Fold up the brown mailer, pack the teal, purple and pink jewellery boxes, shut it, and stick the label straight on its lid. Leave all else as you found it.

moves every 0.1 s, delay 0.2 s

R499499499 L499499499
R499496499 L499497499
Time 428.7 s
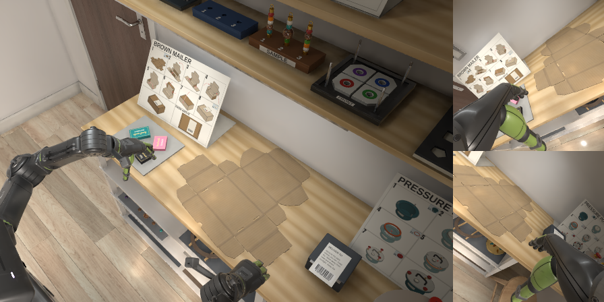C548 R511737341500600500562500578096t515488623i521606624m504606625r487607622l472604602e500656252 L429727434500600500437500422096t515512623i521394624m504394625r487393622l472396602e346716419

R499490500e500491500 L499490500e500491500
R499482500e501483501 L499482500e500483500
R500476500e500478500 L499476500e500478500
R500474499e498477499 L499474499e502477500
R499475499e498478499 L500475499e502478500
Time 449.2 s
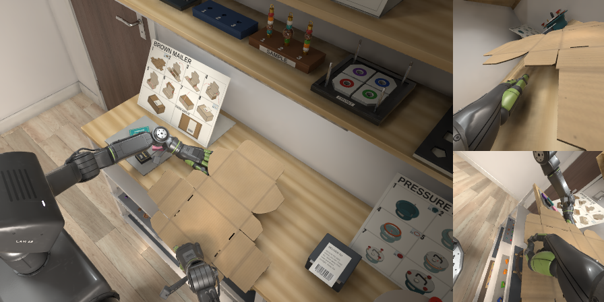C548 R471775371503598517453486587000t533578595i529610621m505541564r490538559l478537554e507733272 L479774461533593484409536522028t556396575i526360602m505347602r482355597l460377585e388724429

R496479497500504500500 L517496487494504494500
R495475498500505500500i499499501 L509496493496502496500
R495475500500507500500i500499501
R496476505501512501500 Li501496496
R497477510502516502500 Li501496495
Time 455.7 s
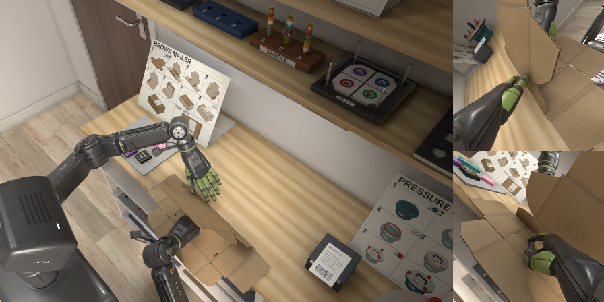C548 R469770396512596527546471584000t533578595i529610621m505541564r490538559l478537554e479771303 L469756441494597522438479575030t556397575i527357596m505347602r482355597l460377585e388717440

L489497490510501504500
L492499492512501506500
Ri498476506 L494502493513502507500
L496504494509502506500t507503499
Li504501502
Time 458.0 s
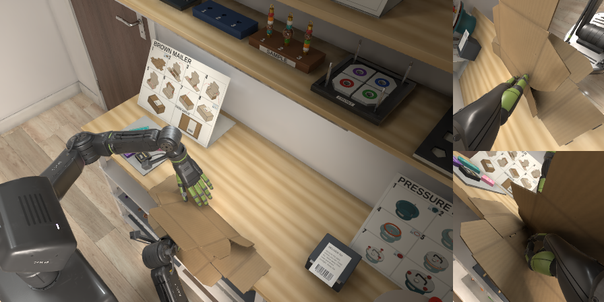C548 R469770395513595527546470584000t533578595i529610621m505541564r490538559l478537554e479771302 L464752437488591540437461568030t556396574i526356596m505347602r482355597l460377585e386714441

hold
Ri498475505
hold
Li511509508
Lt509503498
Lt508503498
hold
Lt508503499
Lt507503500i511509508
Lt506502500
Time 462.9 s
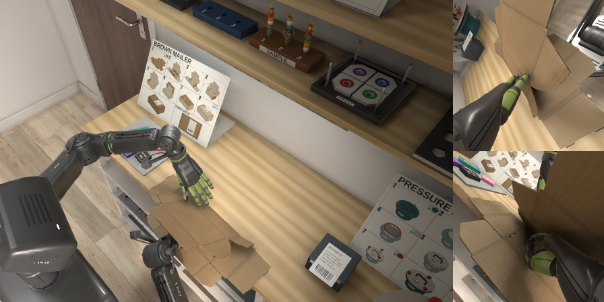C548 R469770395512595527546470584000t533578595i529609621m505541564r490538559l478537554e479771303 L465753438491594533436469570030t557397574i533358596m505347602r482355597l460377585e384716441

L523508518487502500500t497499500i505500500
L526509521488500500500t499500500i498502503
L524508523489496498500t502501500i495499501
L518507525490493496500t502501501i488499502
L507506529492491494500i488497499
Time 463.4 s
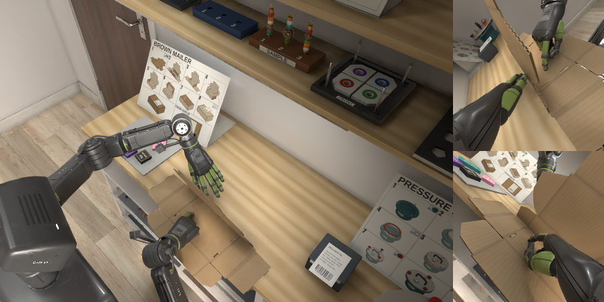C548 R469770395512596527546471584000t533578595i529609621m505541564r490538559l478537554e479771303 L476758447494599509434489575027t554395574i540361598m505347602r482355597l460377585e398717437

Ri498478506 L494505531495491495500i492498499
L478502533497490496500t501500500i495498498
R500511497 L466497534498490497500e468498512
R499505497i498479505 L460495533499490498500t499500500e463498512
R500498497493499501500i498480505 L460494529499490498500t497499500
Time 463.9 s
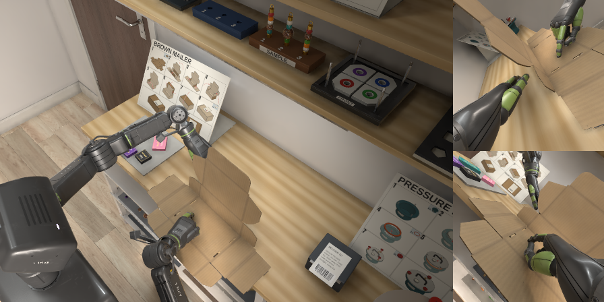C548 R469770395512596527546471584000t533578595i529609622m505541564r490538559l478537554e479771303 L468759466503600498421503561030t557397574i527357597m505347602r482355597l460377585e394717438

R504487493490497501500i498480504 L455494515498490498500
R509480489487495501500i497480503e520486524 L451491499498490497500t499499500
R513484489488490500500i498488502e532480516 L449491490498491497500t501500500
R516491491491486499500i500507499e532482502 L451492487498492497500
R518494493492483498500i501513497 L458496476498494497500t499500500
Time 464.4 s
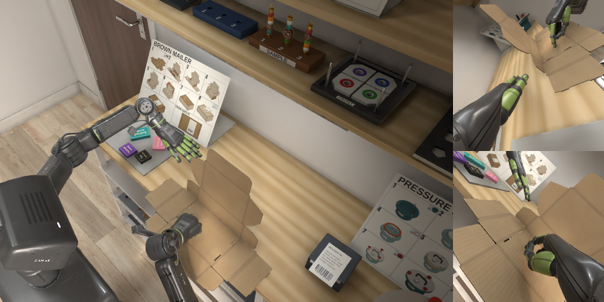C548 R472764392510599514539484591000t533578595i526588627m505541564r490538559l478537554e487766310 L445756470508600496412509547029t555396575i527357596m505347602r482355597l460377585e364720441

R517495494493483498500i502515497 L466500463499497498500t500500499e444492487
R516496494493483498500i502511497 L470502457499498499500t501500500
R516496495494483498500i501510497 L471503456499498499500
R516496496494483497500 L470503456499498499500
R516496497494484497500 L470502457499498499500
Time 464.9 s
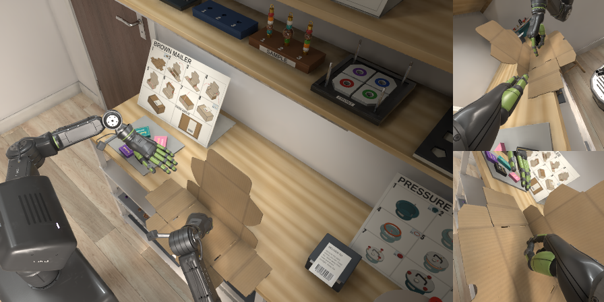C548 R481761389511599504508495600000t533578595i529607623m505541564r490538559l478537554e499758307 L426756451512599496409513540029t556396574i527357596m505347602r482355597l460377585e334715433

R515496497493484498500 L471502457499498499500
R515496498493483498500 L473503460499498499500
R516495499494483498500 L483501475
R515495500494483498500 L494500491
R515496501494483498500 L500500499
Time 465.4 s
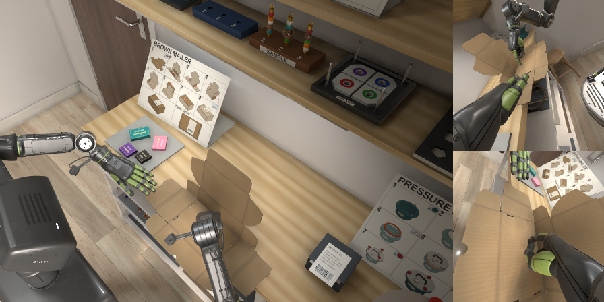C548 R489759388516599496476508597000t533578595i528610621m505541564r490538559l478537554e507750307 L412758431514599495408514536029t556396574i527357596m505347602r482355597l460377585e316698422

R515497501494484498500
R514497500494484498500
R512496500494485498500
R507497500496490498500
hold
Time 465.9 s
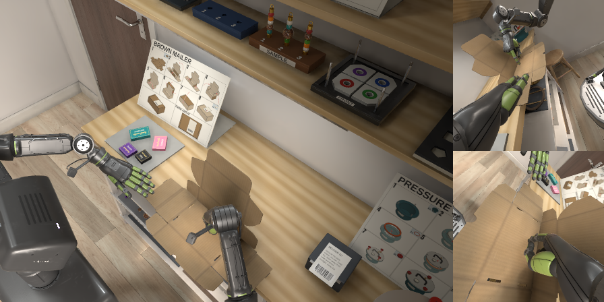C548 R497757389522597491448520583000t533578595i528610621m505541564r490538559l478537554e512742311 L412758431513599495408514536029t556396574i527357596m505347602r482355597l460377585e316698422

hold
hold
hold
R500500499e499499498 L500500499e501498501
Re498496497 Le501494501
Re497493495 Le502491502
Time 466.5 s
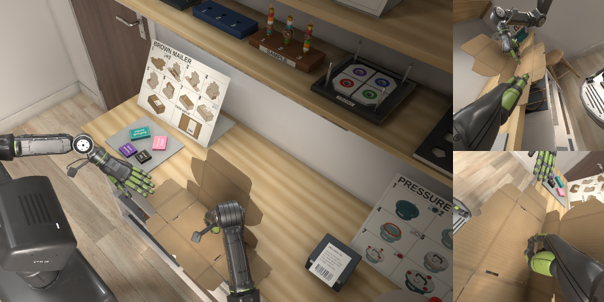C548 R497757389523597490446521581000t533578595i528610621m505541564r490538559l478537554e512741312 L412758431513599495408514536029t556396574i527357596m505347602r482355597l460377585e316698422

Re496491494 Le503489502
Re496490494 Le503489502
Re496489494 Le503489502
Re496490494 L500499498e503489502
Re497490495 Le503490502
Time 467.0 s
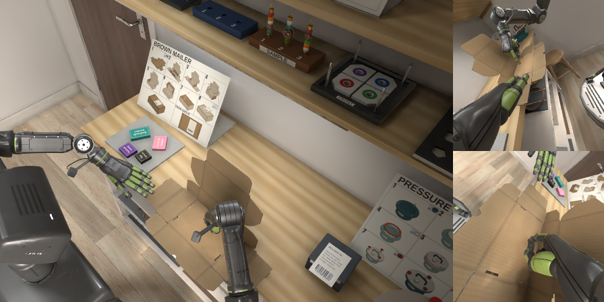C548 R497757389523597490446521581000t533578595i528610621m505541564r490538559l478537554e510736309 L412758431513599495408514536029t556396574i527357596m505347602r482355597l460377585e317692424

R500499499e498492496 Le502493502
R500498499e498495498 L500498499
hold
hold
hold
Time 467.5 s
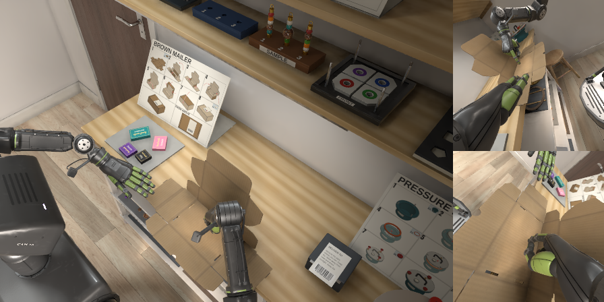C548 R497757389523597490446521581000t533578595i528610621m505541564r490538559l478537554e509732307 L412758431513599495408514536029t556396574i527357596m505347602r482355597l460377585e318688424

hold
R502499497503494499500 L494505478500500499500
R505500495505489497500 L487511458499501498500
R505501494504488496500 L484513450499501497500
R504503496502489497500 L484514451499501497500
R502508498500493499500 L485516453499501497500
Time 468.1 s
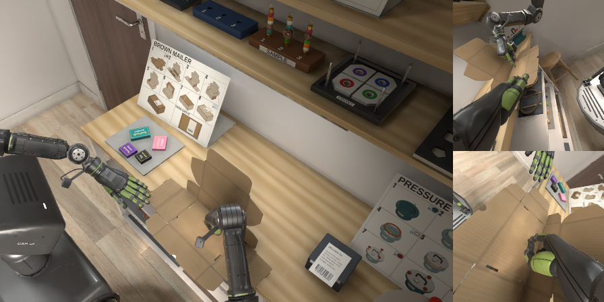C548 R499758388528596498437520575000t533578595i528610621m505541564r490538559l478537554e510732304 L408762417516599494409517537029t556396574i527357596m505347602r482355597l460377585e315683422

R501510500 L487517456499501497500
R500509499 L497518466
R501510498 L507518476499499499500
R501512499 L512518481
R501513499i501500500 L512518483499499499500
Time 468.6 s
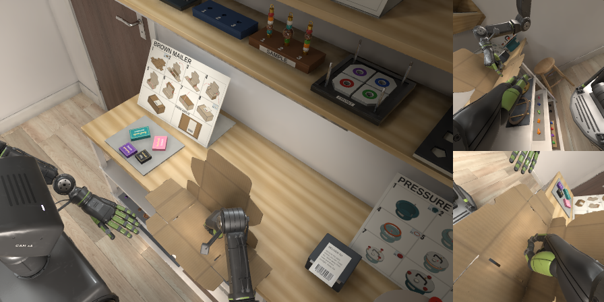C548 R499760388528596502432518571000t533578595i528610621m505541564r490538559l478537554e510733303 L405772397520598492410522537029t556396574i527357596m505347602r482355597l460377585e315686422

Ri501501500 L513519483
L513519483500499499500
L514519483500498499500
Ri502502499 L522516484500497499500
L533511486500497500500
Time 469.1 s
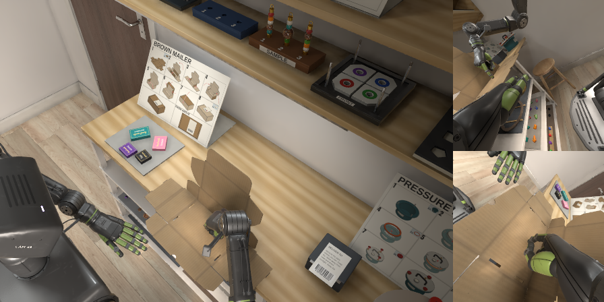C548 R499761388525597503432516571000t533578595i528609622m505541564r490538559l478537554e510733302 L413784386522597491409524535029t556396574i527357596m505347602r482355597l460377585e318704421

L541506489500497500500
L542502491500498500500
L529493495500497500500e515530488
L514483499500497500500
Ri502502500 L506478501500498499500
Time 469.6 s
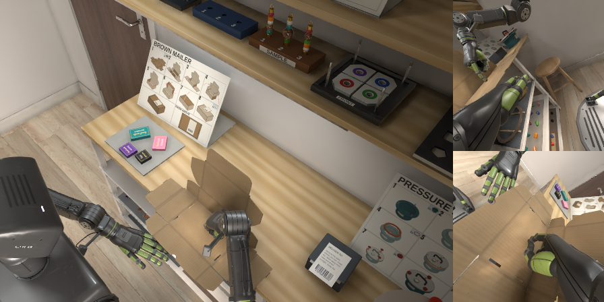C548 R500761388525597503432515571000t533578595i529609621m505541564r490538559l478537554e510733302 L430785381522597492408524530029t556396574i527357596m505347602r482355597l460378585e327728414

L505476501500499499500
L504475501
Ri502503499 L504474503501500500500
L506473507502500501500
L510473512502500503500
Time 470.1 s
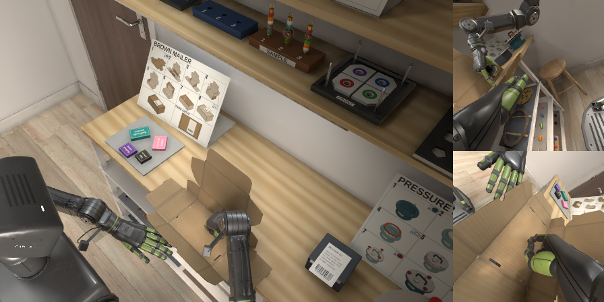C548 R500761388525597503432515571000t533578595i529609622m505541564r490538559l478537554e510733302 L432773381523597493407524528029t556396574i527357596m505347602r482355597l461379587e328727415

Ri503502499 L514473515502498507500
L517474516503497510500l497496496
Ri504501499 L516477517504496513500l496495495
Ri505500500 L512481518504496515500
Ri505499500 L508484520504496516500l496499498
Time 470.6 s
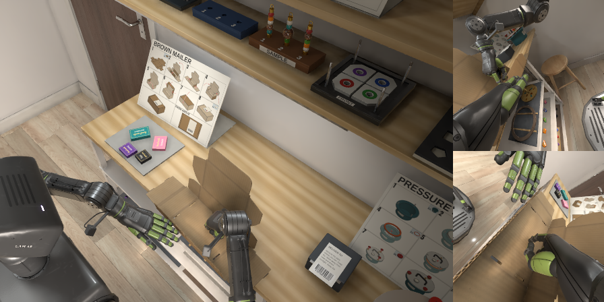C548 R500761388526597503432516572000t533578595i527612621m505541564r490538559l478537554e510733302 L438760388508600498404508525029t556396574i527357596m505347602r482355597l463378587e342729423

Ri505498501 L505485523504496515500l496500499
L504486525503496515500r498499499l497500499
Ri505497501 L505487525502496515500l500499499e533486515
L509491519503495516500r495499498l502500500e539488513
Ri506497500 L513495512503494518500r495501500l502501501e546491508
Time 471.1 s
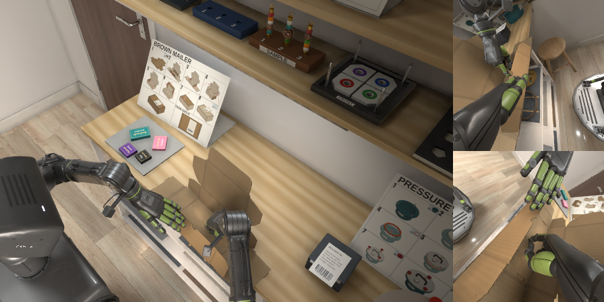C548 R500761388526597503432515572000t533578595i528612621m505541564r490538559l478537554e510733302 L440752400481598504404480520029t556396574i527357596m505347602r486354597l458376584e361726431

Ri505496501 L514498506503495518500r494501500e546489505
L511502503503495516500r494500499e538486504
Ri505496501 L506505502502496512500m497499499r496499498e524490503
Ri506496501 Lr500497496
Lm495499499r502497496
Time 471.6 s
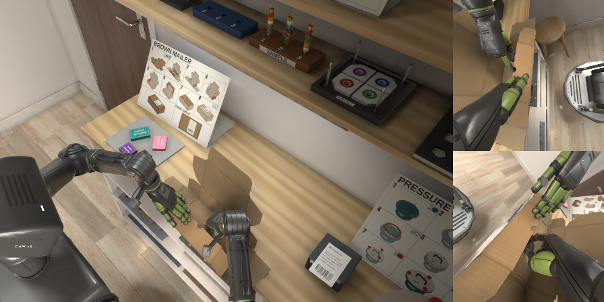C548 R500761388526596503433516572000t533578595i528611621m505541564r490538559l478537554e510733302 L444749403458590506410457511029t556396574i527357596m509348603r480357600l460377585e380720435

Ri506495502 Lm494499499
hold
Lm493498498r501497497
Ri506495502 Lm492498498
hold
Lm491498497r500499498
